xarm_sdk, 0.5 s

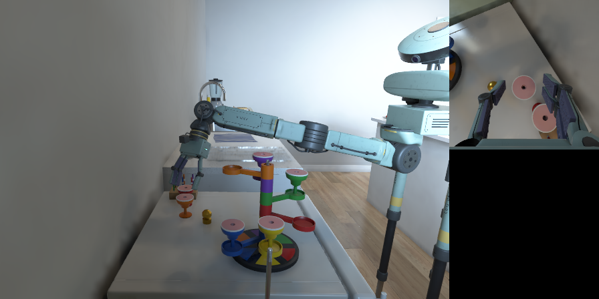R 984 126 965, 25 43 -87, 87 -50 0, 70. Base. Camera 867 972 1292, -1 -97 -25, -100 1 0
arm.set_servo_cartesian([983.6, 126.2, 964.8, 179.9, -30.1, 60.0])
arm.set_gripper_position(493)
base.move(0.0, 0.0, 0.0)

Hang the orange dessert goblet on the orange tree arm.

arm.set_servo_cartesian([983.6, 125.9, 942.2, 179.8, -30.1, 60.0])
base.move(0.2, 0.2, 0.0)
